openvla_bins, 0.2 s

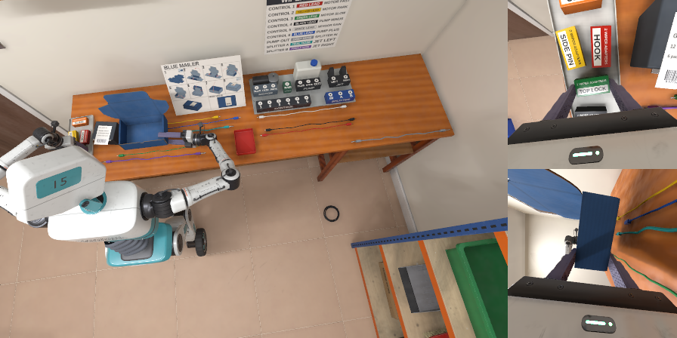R -483 -164 1432, -100 -4 3, 1 32 95, 73. L -985 -104 1501, -2 20 98, 98 -18 6, 80. Base. Camera 2217, 0 -32 -95

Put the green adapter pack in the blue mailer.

128 128 128 128 128 128 127 128 121 109 128 128 128 141 128 128 128
